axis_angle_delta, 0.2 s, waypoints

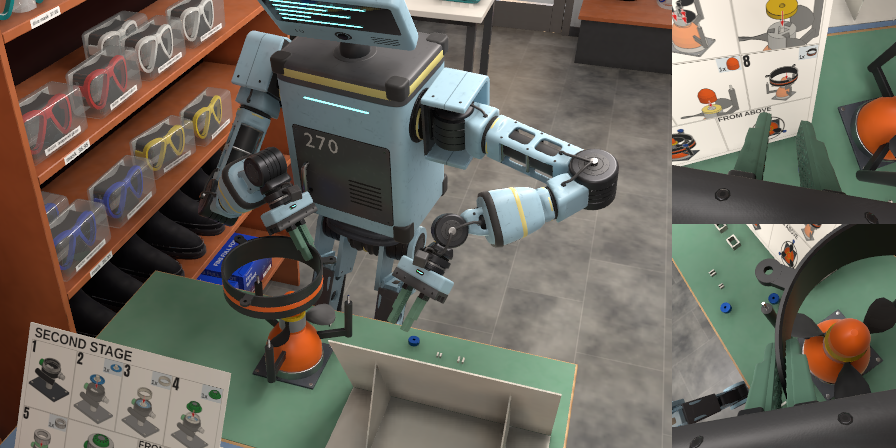R 360 81 251, 14 60 -79, 97 -23 -1, 6. L 411 326 202, 64 -18 -74, -25 -97 1, 24. Base. Camera 1529 845 1259, -71 -43 -56, -51 86 -1

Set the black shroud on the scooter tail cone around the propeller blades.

right position: -1.9 2.4 -1.1; rotation: 0.43 -0.14 0.89 1.3; gripper: 0.0
left position: 0.0 0.0 0.0
base: 0.0 0.0 0.0
